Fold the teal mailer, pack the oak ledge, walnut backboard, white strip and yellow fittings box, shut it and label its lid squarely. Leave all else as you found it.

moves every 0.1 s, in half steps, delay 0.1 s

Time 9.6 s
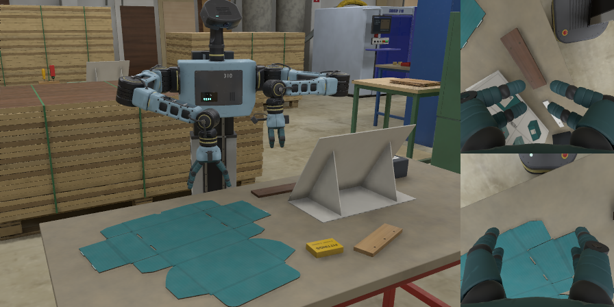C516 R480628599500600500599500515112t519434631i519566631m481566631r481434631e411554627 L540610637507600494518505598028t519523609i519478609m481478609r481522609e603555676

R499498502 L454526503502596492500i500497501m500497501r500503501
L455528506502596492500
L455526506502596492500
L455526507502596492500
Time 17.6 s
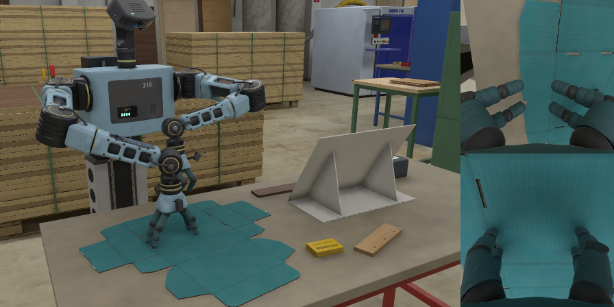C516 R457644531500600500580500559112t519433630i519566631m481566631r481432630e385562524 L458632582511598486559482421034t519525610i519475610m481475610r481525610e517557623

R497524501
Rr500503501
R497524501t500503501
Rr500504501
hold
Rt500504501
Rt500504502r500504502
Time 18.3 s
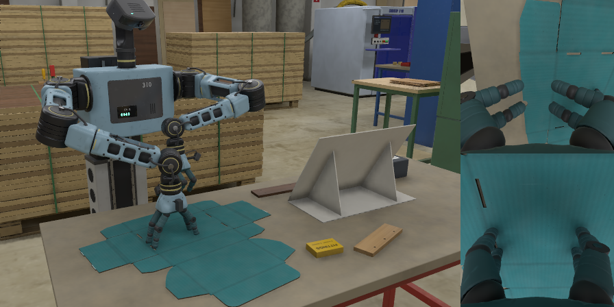C516 R457644531500600500580500559112t519433630i519567631m481567631r481433630e386562524 L458633582511598486559482421034t519525610i519475610m481475610r481525610e517557623

L498502499
R497526501 L489510495498500499500
Ri500499501r500505502 L476524491495500496500
Rt500505502m500499501 L456544486490500493500
L440560481486500491500
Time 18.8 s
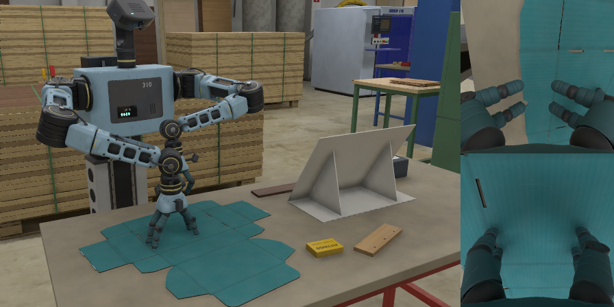C516 R457644531500600500580500559112t519433631i519567631m481567631r481433631e386562524 L455636581513598484558480421034t519525610i519475610m481475610r481525610e514560619

L446562479488500492500
Ri500498501r500505503 L459558483490500493500
R499528502t500505502 L479544488
Rm500498501 L493534492
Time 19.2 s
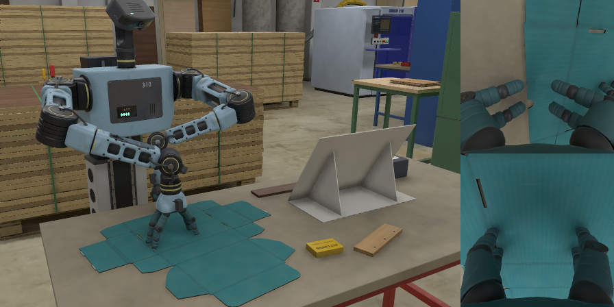C516 R457644531500600500580500559112t519433631i519567631m481567631r481433631e386562524 L447645578517596479557473423034t519525610i519475610m481475610r481525610e507567612

R499526502 L502520490
Rr500506502 L509510486
Ri500498501 L512504484
L515502483
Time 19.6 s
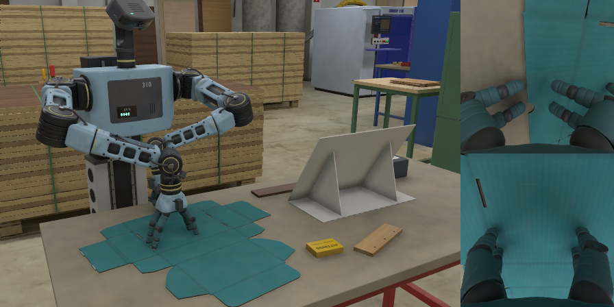C516 R457644531500600500580500559112t519433631i519567631m481567631r481433631e386562524 L447647577517596478557472423033t519525610i519476609m481476609r481525610e506568612

Ri500497501 L515502483i500499500
Rr500506502 L512502484m500499501
Rt500506502m500497501 L511502485
L510502487
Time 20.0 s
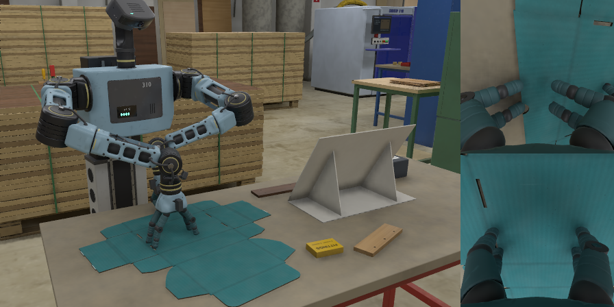C516 R457644531500600499580500559112t519434631i519567631m481567631r481433631e386563524 L449647576517596478557473423034t519525610i519475610m481475610r481525610e507567612

R499528502i500497501m500497500r500507502 L510494487
L510484487
L510474487m500501499
Ri500496501m500497501r500507502 L510468487i500502498m500502498
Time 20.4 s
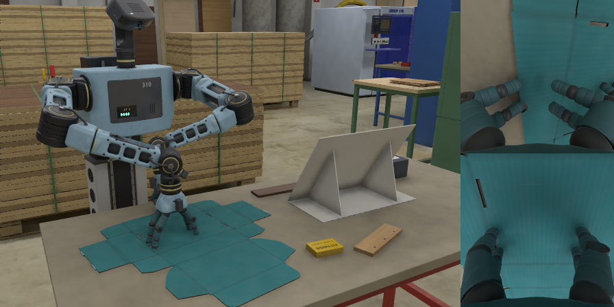C516 R457644531500600500581500559112t519434631i519567631m481566630r481433631e386563524 L449645575517596478557473423036t519525610i519473612m481473612r481525610e507566612

L511466485i500503497m500503497
L513466482
Ri500496502m500497502 L514468480i500504497m500504497
L515468478i500504496m500504496
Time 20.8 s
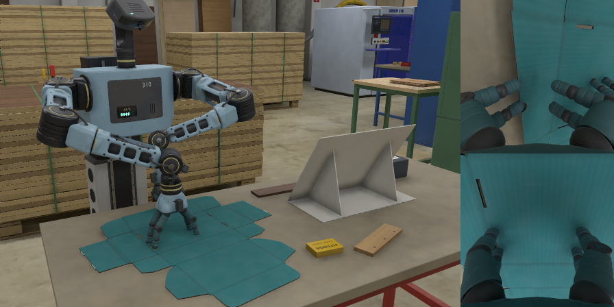C516 R457644531500600500581500559112t519433631i519567630m481567630r481433630e386563524 L450640574517596478557473423036t519525610i519473611m481473612r481525610e508563613

L514468480m500505496
Rm500496502r500507503 L509472486i500504496m500505495
Ri500495502 L494488508i500502498m500503497
R496528503 L479506535i500500501m500499501
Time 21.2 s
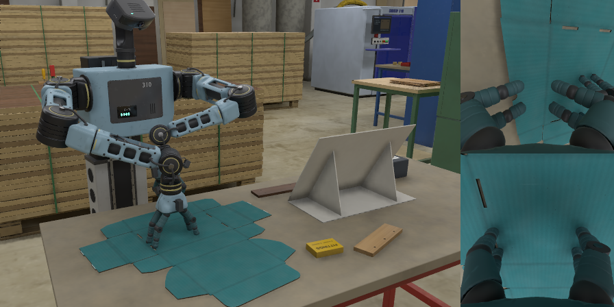C516 R457644531500600500581500559112t519434631i519567631m481567631r481433630e386563524 L451635572517596478557472423033t519525610i519476608m481477608r481525610e509561613

Rr500508503 L484528548i500499502
Rt500507503m500496502 L500544548
Ri500495503 L520552542i500499501
Rr500508503 L532554539
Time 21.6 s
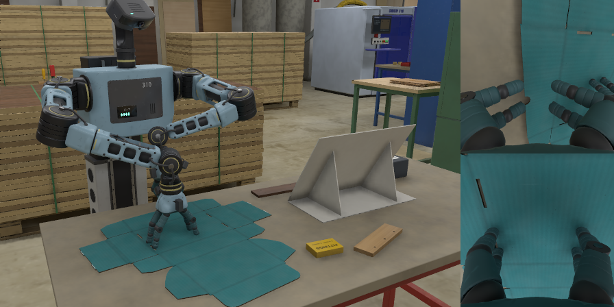C516 R457644531500600500581500559112t519434631i519567631m481567631r481434631e386562524 L450641580517596478557472423034t519525610i519475609m481475609r481525610e509564614

Rm500495502 L535544529
Ri500494502 L527532522
R498528504r500508503 L516518512
hold
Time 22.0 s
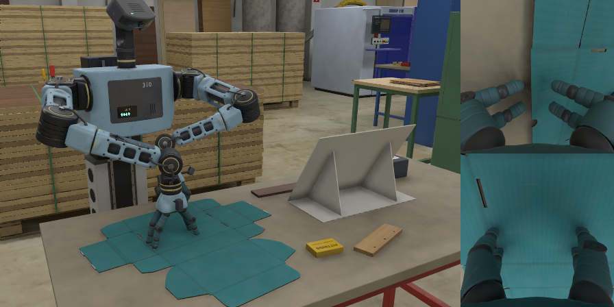C516 R457644531500600500581500559112t519434631i519567631m481566631r481434631e386562524 L454646584517596478557472423034t519525610i519475610m481475609r481525610e512565618

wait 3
Rt499508502
Rr500509504 L502502496
Ri500494502 L504502495
hold
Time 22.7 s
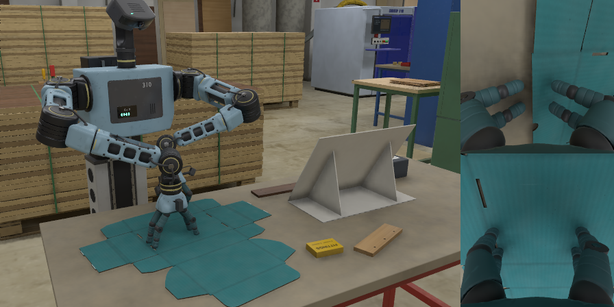C516 R457644531500600500581500559112t518434631i519566631m481566631r481433631e386562524 L455647584517596478557472423034t519525610i519475610m481475609r481525610e513566619

Rm500495502 L504502497
Rr500510503 L501502498
Rt500507503
hold
L501500498
L508498493
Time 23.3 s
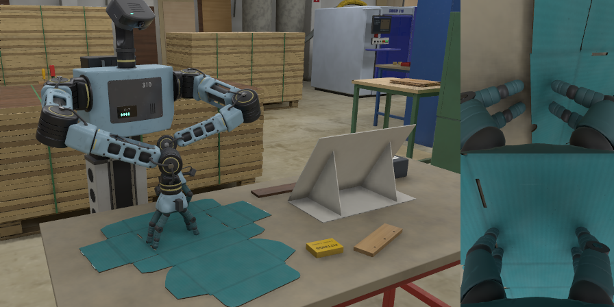C516 R457644531500600500581500559112t518434631i519566631m481566631r481433631e386562524 L455647584517596478557472423034t519525610i519475610m481475609r481525610e513566619

Rt500508503r500510503 L514492484498500499500
L518472480492500494500
L520450476485500491500
Ri500494503 L523432469478500485500e504456495
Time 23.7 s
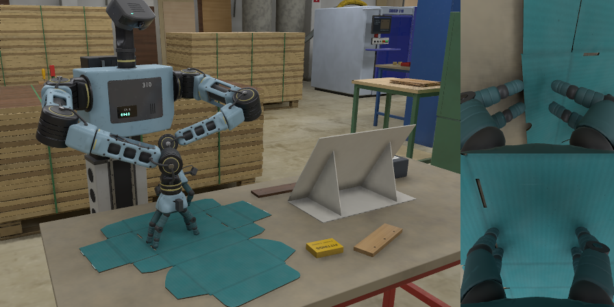C516 R457644531500600500581500559112t518434631i519566631m481566631r481434631e386562524 L457644581519595475557468424034t519525610i519475610m481475609r481525610e514563619

L531428457477500483500
L543442441
L554464426494500495500
L563488417505500504500
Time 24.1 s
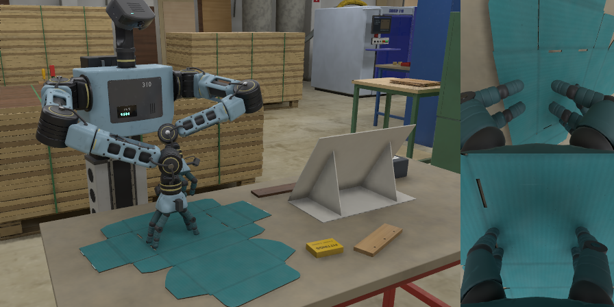C516 R457644531500600500581500559112t518434631i519567631m481566631r481434631e386562524 L463634573526590466554457427034t519525610i519475610m481475609r481525610e515556619

Rm500494502 L565504413513500510500
Ri500493502 L561518422515500511500
L548524434513500510500
Ri500493502r500510504 L535526454509500509500
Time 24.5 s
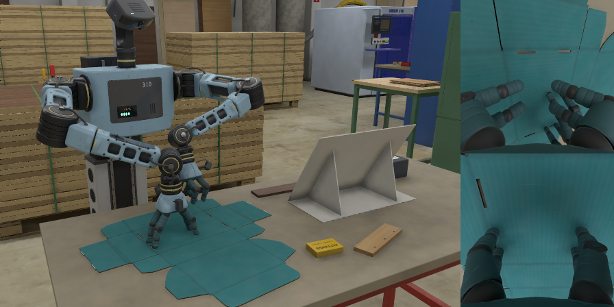C516 R457644531500600500581500559112t518434631i519566631m481566631r481434631e386562524 L473635560521594473556466425034t519525610i519475610m481475609r481525610e516555621

Rt501508503i500493502 L522522471506500505500
L512516484
hold
Rt500508503r500511504
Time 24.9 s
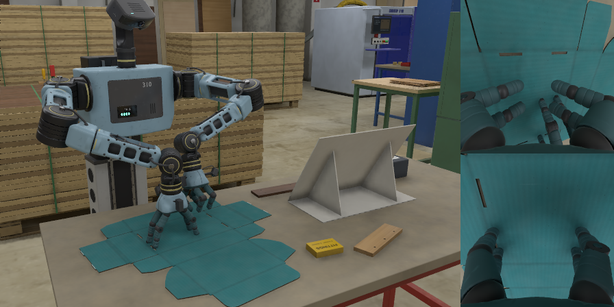C516 R457644531500600500581500559112t519434631i519566631m481566631r481433631e386562524 L475638557519595475557469424034t519525610i519475610m481475609r481525610e515557620

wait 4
Rt500509503i500493503r500512504
Rr500512503
L500500500
L494492508498500499500
Rm500494502 L485482522495500497500
L471474539490500493500
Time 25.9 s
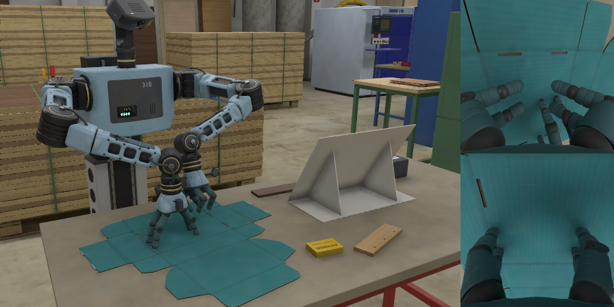C516 R457644531500600500581500559112t519434631i519567631m481566631r481434631e386562524 L475638557519595475557469424034t519525610i519475610m481475609r481525610e515557620

L459470554487500490500
L455476558487500490500
Rt500508502 L460480557488498492500
Ri500492503 L473484545494494499500
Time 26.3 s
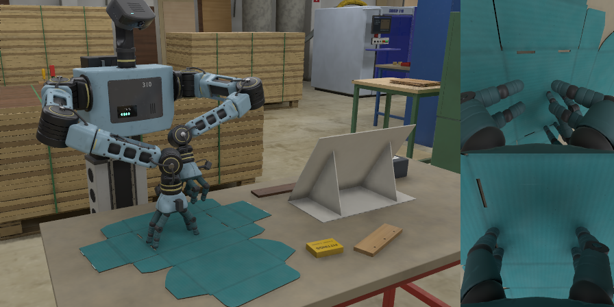C516 R457644531500600500581500559112t519434631i519567631m481566631r481434631e386562524 L470633564523592469555461426034t519525610i519475610m481475609r481525610e516555621

L489482532501486512500
Rr500511504 L503480521508480521500
L516476514512474530500
Rt500508503 L523476507514470535500
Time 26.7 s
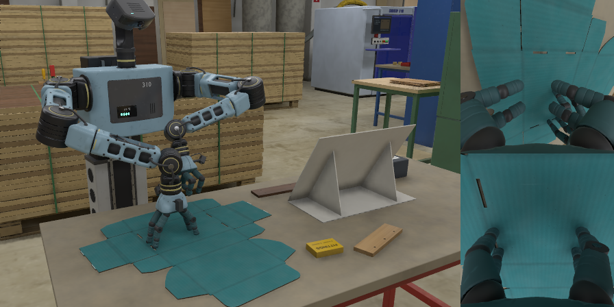C516 R457644531500600500581500559112t519434631i519567631m481566631r481434631e386562524 L467630571522592469561462430034t519525610i519475610m481475609r481525610e517555623

Rr500511504 L531478504514468537500e529488556
L541484497508464535500e529494560
Ri500491503 L552490493503462530500
L561496489500458529500
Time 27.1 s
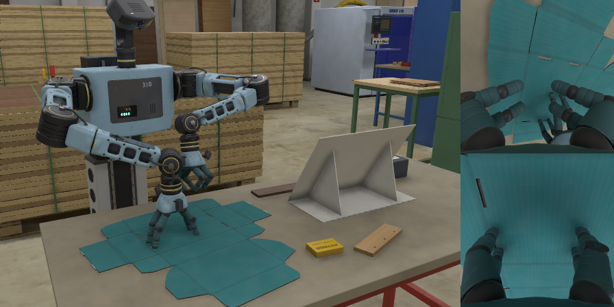C516 R457644531500600500581500559112t519434631i519566631m481566631r481434631e386562524 L471627572508597478577480440034t519525610i519475610m481475609r481525610e522553632

Rt499508504 L566498487499458526500
Rm500494503 L569500486499456526500
L570500486497456525500
Rt500509503i500492503 L569502486497456525500
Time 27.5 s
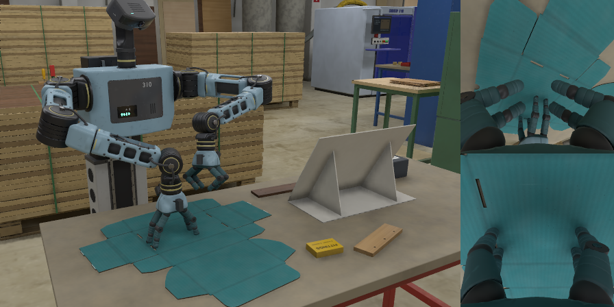C516 R457644531500600500581500559112t518433631i519566631m481566631r481434631e386562524 L482626570497598478593494463034t519525610i519475610m481475609r481525610e526555644

L569502486497456525500
L566506482499456526500
L566510478502456525500
Rm500494502 L562516472503458526500
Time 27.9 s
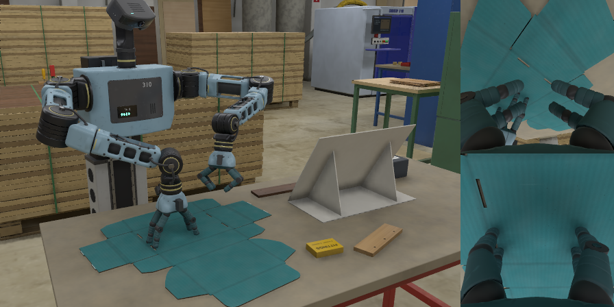C516 R457644531500600500581500559112t518434631i519566631m481566631r481434631e386562524 L492626568489596475599508486034t519525610i519475610m481475609r481525610e527557650

L562522467508458526500
L559526464511458525500
L558528461511458525500
Rt500509502 L558528461511456525500e493514472
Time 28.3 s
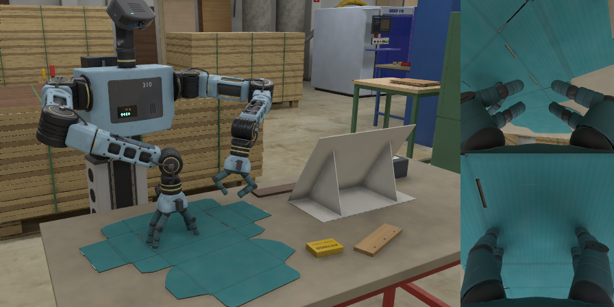C516 R457644531500600500581500559112t518434631i519566631m481566631r481434631e386562524 L501629563482595476598521507034t519525610i519475610m481475609r481525610e527559649

L559528459511456525500
L558528461511458525500
Ri500492503m500494502 L558528461511458525500
L553526463510460522500
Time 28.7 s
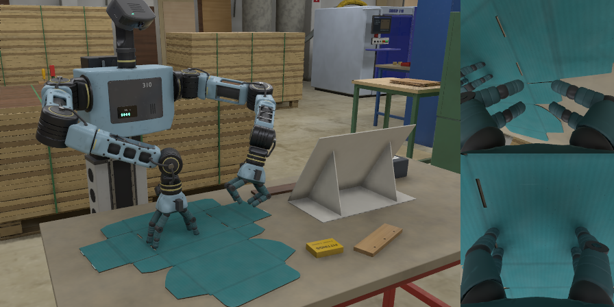C516 R457644531500600500581500559112t519434631i519566631m481566631r481434631e386563524 L510634557474594477589533532034t519525610i519475610m481475609r481525610e525562644

L547526467509464519500
Rt500508503 L536520475507472514500
L525514483504482511500
L516506490502490505500
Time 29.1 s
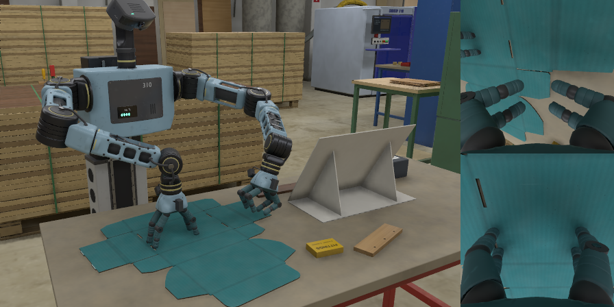C516 R457644531500600500581500559112t519434631i519566631m481566631r481434631e386562524 L518638552467591476575541552034t519525610i519475610m481475609r481525610e522567637

L507504494
Rt500508504 L502502496500498500500
L501502498
hold
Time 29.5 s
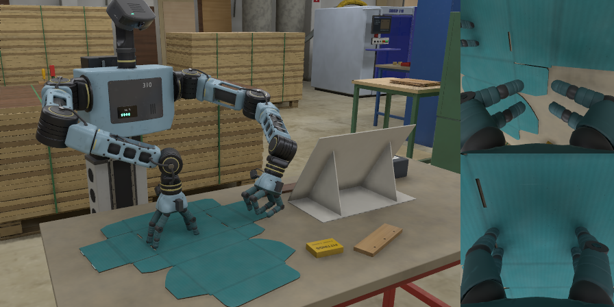C516 R457644531500600500581500559112t519434631i519566631m481566631r481434631e386562524 L519638551466591475573542554034t519525610i519475610m481475609r481525610e522567636

hold
Rt500509503 L500488500
L500472500
L501448498
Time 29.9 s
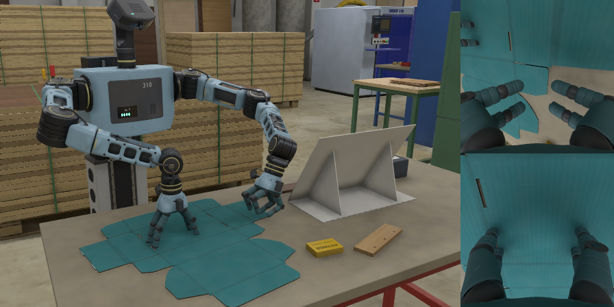C516 R457644531500600500581500559112t519434632i519566631m481566631r481434631e386562524 L519637551466591475573542554034t519525610i519475610m481475609r481525610e523566637

L499428497e510464507
Rt500509502 L499420497
L499422497
L500440500
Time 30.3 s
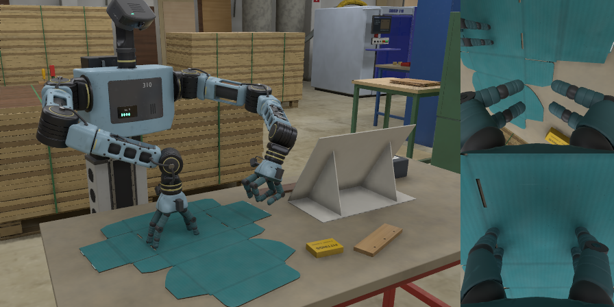C516 R457644531500600500581500559112t519434631i519566631m481566631r481434631e386563524 L519625551466591474573542554034t519525610i519475610m481475609r481525610e524561638

L501460498
L501478498
Rm500495502
Rt500508503
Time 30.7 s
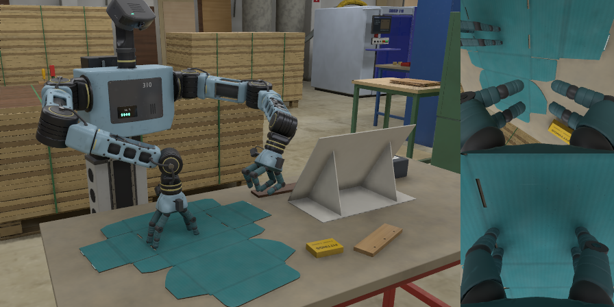C516 R457644531500600500581500559112t519434631i519566631m481566631r481434631e386563524 L519619551466591475573542554034t519525610i519475610m481475609r481525610e525559639

hold
Ri500492502
hold
L496502500500504500500
L489502506500508496500
L474502512498516490500
Ri500493503 L462504520498526486500
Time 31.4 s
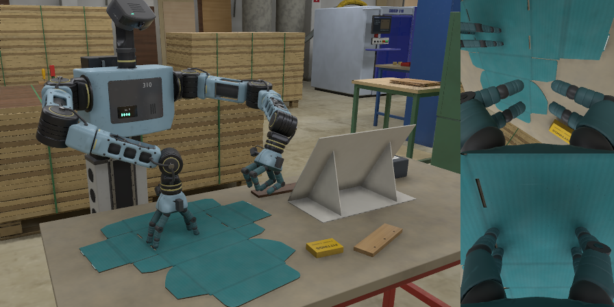C516 R457644531500600500581500559112t519434631i519566631m481566631r481434631e386562524 L518619551466591475575542552034t519525610i519475610m481475609r481525610e525559640

Rr500512504 L449504525497534483500
L440506529499540479500
L435506531497544479500e505484513
L432506532498544477500
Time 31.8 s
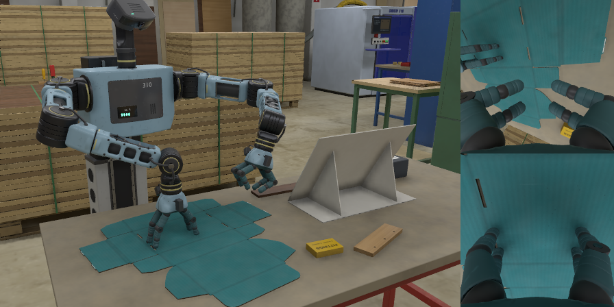C516 R457644531500600500581500559112t519434631i519566631m481566631r481434631e386562524 L510620556472594479587534537034t519525610i519475610m481475609r481525610e526557642

L432506532498544477500
L434506533498544477500
L434506533499546479500
L434506533499546479500
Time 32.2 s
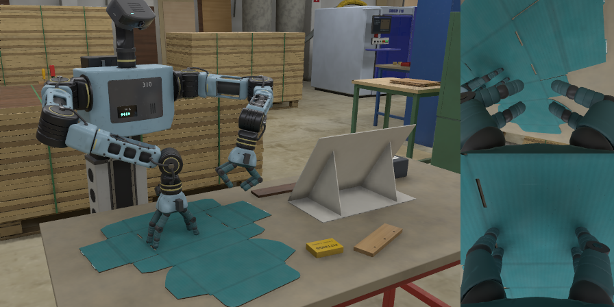C516 R457644531500600500581500559112t519434631i519566631m481566631r481434631e386562524 L500621561480597483597522513034t519525610i519475610m481475609r481525610e526555644

L432506532497546479500
Rt500508504 L431506534498544477500
L431506534498544477500
L433506535498544477500e493486477
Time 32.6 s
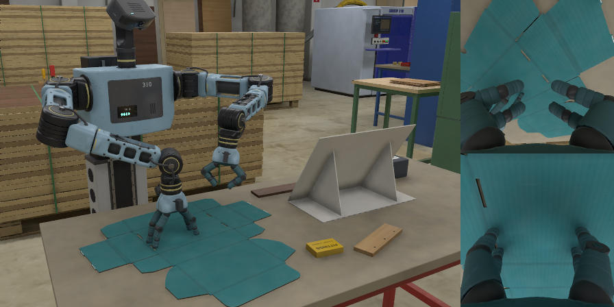C516 R457644531500600500581500559112t519434631i519566631m481566631r481434631e386562524 L489622567489598486599510488034t519525610i519475610m481475609r481525610e526554642

Rt500508503 L434506533498544477500
Ri500493503 L433506535498544477500
Rr500511503 L433506535498544477500
Rt500508502 L433506535497544479500
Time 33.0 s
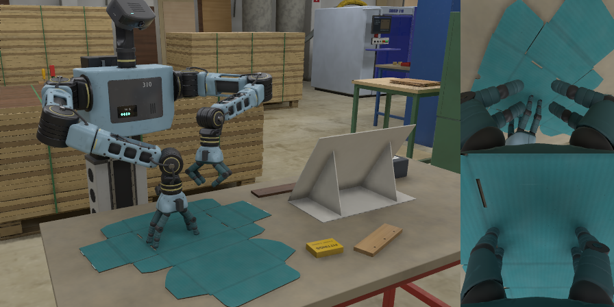C516 R457644531500600500581500559112t519434632i519566631m481566631r481434631e386562524 L479623572497599486595498468034t519525610i519475610m481475609r481525610e525552640

L434506533497544479500
L433506535499544478500
Rt500508502i500492503m500494502 L431506534499544478500
L433506535498544477500
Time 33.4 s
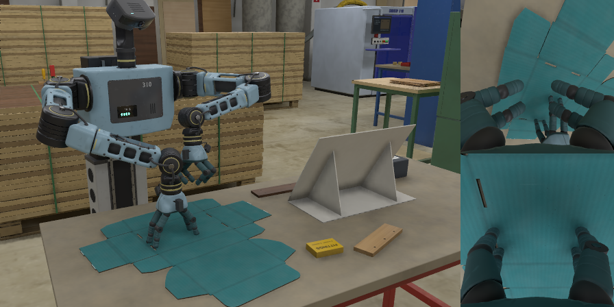C516 R457644531500600500581500559112t519434631i519566631m481566631r481435631e386562524 L467623578507598483581484443034t519525610i519475610m481475609r481525610e522551631

L436518534497544479500
L439540531498542481500e461508433
Rr500510504 L453572525499532484500
L472602513
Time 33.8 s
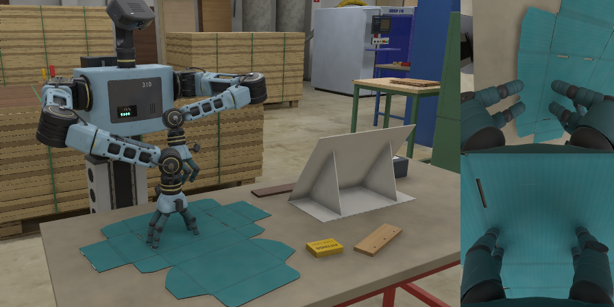C516 R457644531500600500581500559112t519434631i519566631m481566631r481434631e386562524 L457627583515597479562474426034t519525610i519475610m481475609r481525610e516553621

Rt500507503 L490612502
L503602493500504500500
L511566485498502499500
Ri500492503 L516522481493500497500
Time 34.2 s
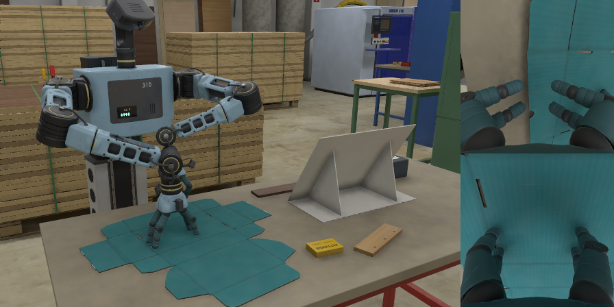C516 R457644531500600500581500559112t519434631i519566631m481566631r481434631e386562524 L455644584517596478557472423034t519525610i519475610m481475609r481525610e512561617

L521476474486500491500
L526442468480500486500
L535430454479500484500
Rr500510503 L545436437482500487500
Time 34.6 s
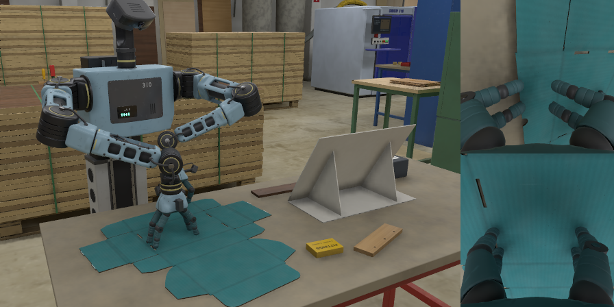C516 R457644531500600500581500559112t519434631i519566631m481566631r481434631e386562524 L458640580521593471555464425034t519525610i519475610m481475609r481525610e513557618

L557456421492500494500
L567480408504500502500
L569502409514500509500
L563522417516500512500
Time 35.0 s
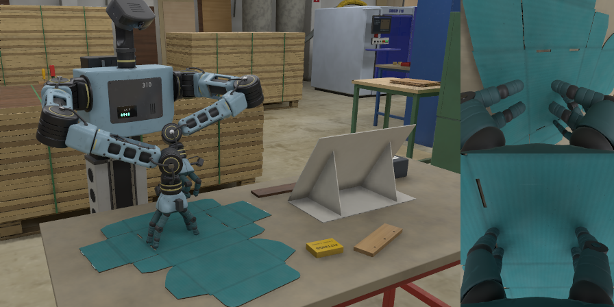C516 R457644531500600500581500559112t519434631i519566631m481566631r481434631e386563524 L466633569525591467554458427034t519525610i519475610m481475609r481525610e515553619

Rm500495502 L548528434513500510500
L534528456509500509500
L519520474
Ri500492502 L510512487
